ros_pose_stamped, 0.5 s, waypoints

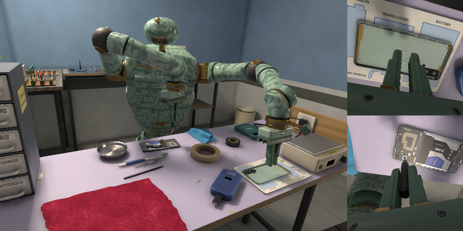R 475 42 114, 1 -1 -100, 70 -72 1, 11. L 707 358 54, 12 2 -99, 40 -92 3, 12. Base. Camera 1282 -34 419, -94 9 -34, 8 100 5
right_pose: {position: {x: 0.4747, y: 0.0424, z: 0.1143}, orientation: {x: 0.927, y: 0.375, z: 0.002, w: 0.005}}
right_gripper: {position: 0.0111}
left_pose: {position: {x: 0.7074, y: 0.3580, z: 0.0536}, orientation: {x: 0.977, y: 0.202, z: 0.060, w: 0.002}}
left_gripper: {position: 0.0121}
base: {forward: 0.0000, left: 0.0000, turn_left: 0.000}

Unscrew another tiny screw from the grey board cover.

right_pose: {position: {x: 0.4753, y: 0.0395, z: 0.1017}, orientation: {x: 0.927, y: 0.375, z: 0.001, w: 0.005}}
right_gripper: {position: 0.0000}
left_pose: {position: {x: 0.7075, y: 0.3579, z: 0.0536}, orientation: {x: 0.977, y: 0.202, z: 0.061, w: 0.002}}
base: {forward: 0.0000, left: -0.0001, turn_left: 0.000}
